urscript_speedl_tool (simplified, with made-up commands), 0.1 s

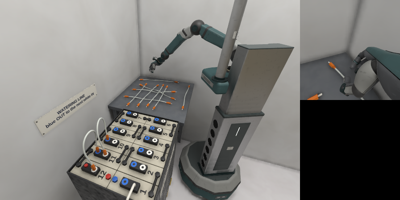R -1 537 1354, -41 89 -18, -30 5 95, 14, tips 17 27 107, 17 68 108, 6 43 74. Base. Camera 1479, 0 54 84, 100 1 0

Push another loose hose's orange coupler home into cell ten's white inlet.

speedl(in_tool([-0.011, 0.120, 0.152, -0.28, 0.55, 0.24]), a=5)
rq_move(218)
set_thumb([0.000, 0.000, 0.000])
set_index([0.000, 0.000, 0.000])
set_middle([0.000, 0.000, 0.000])
set_base([0.000, 0.000, 0.00])
